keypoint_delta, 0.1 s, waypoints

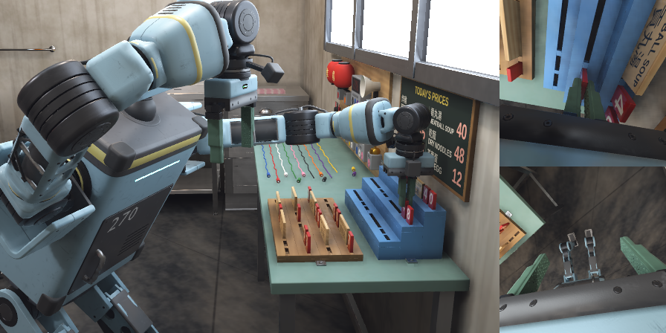R -31 208 868, 0 100 0, -41 0 -91, 110. L 384 431 1214, 0 100 0, 100 0 2, 7. Base. Camera 541, 0 27 96, 100 1 0

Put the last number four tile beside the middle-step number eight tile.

R500500500 L500508500493500499507500500 B500500500
